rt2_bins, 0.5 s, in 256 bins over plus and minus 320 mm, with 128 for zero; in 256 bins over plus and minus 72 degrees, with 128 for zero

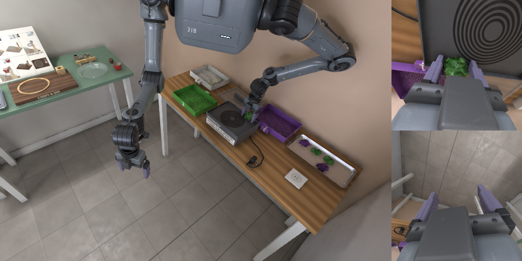R 516 -148 160, 0 0 -100, 0 -100 0, 94. L -63 255 87, -1 0 -100, -55 -84 0, 62. Base. Camera 882 163 876, -67 -15 -73, -29 95 7

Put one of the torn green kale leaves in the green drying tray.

0 128 128 128 128 128 128 0 128 128 128 128 128 128 104 128 128 128
